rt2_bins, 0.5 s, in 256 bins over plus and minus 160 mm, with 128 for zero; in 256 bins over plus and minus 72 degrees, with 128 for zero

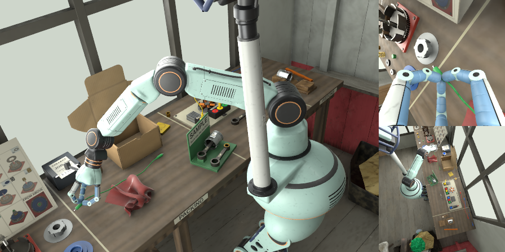R 426 589 47, -1 58 -82, 3 -82 -58, 4, tips 0 -10 130, 9 4 132, -10 4 132. Base. Camera -510 840 947, 62 -53 -58, -70 -70 -11

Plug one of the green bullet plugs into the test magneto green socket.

0 129 123 143 127 124 132 255 128 128 128 127 127 128 129 127 128 128 128 128
